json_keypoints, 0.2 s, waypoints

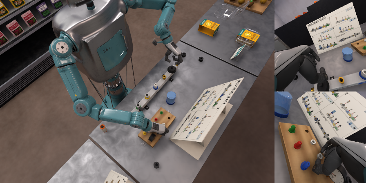R 580 -167 23, 0 0 -100, 87 50 0, 15, tips 17 26 106, 17 68 107, 6 44 74. L 416 200 175, 8 -28 -96, -97 -23 -1, 15, tips 17 -26 106, 17 -68 108, 7 -44 74. Base. Camera 775 -449 1049, -39 35 -85, 76 64 -9
{"right": {"points": [579.7, -167.3, 143.5, 564.4, -175.6, 23.5, 594.9, -158.1, 23.5], "thumb": [17.3, 25.7, 106.4], "index": [17.3, 68.2, 107.1], "middle": [6.1, 43.6, 74.2]}, "left": {"points": [406.0, 233.6, 289.9, 398.4, 196.2, 174.8, 432.8, 204.4, 175.3], "thumb": [17.1, -25.7, 106.2], "index": [17.0, -68.4, 108.2], "middle": [6.6, -43.7, 73.7]}, "base": [0.0, 0.0, 0.000]}

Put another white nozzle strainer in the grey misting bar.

{"right": {"points": [579.8, -167.5, 142.6, 567.1, -174.3, 22.6, 592.1, -159.9, 22.6], "thumb": [17.3, 30.7, 106.4], "index": [17.3, 64.2, 108.1], "middle": [6.1, 43.6, 73.6]}, "left": {"points": [406.2, 233.5, 289.8, 398.5, 196.1, 174.7, 433.0, 204.3, 175.2], "index": [16.9, -68.5, 108.1], "middle": [6.6, -43.7, 73.8]}}
